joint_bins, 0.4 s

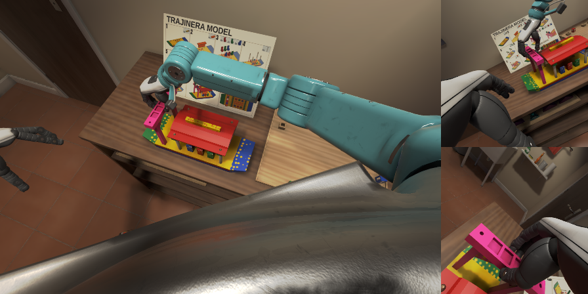R joints 55 8 -64 72 47 -55 2, 525 46 182, 4 1 -100, 62 79 3, 24, tips 16 27 124, 22 66 125, 5 66 125. L joints 2 53 8 113 83 -77 -12, 375 326 263, -16 -25 -96, -84 54 0, 96, tips 15 12 123, 21 -106 124, 4 -106 125. Torso joints 464. Base. Head -17 63. Camera 87 -19 681, 43 -13 -89, -30 -96 0

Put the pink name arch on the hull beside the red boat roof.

127 127 128 125 129 130 126 25 128 128 128 128 128 128 128 128 128 128 128 128 128 128 128 128 255 128 128 128 128 128 128 128 128 128 128 128 128 128 128 128
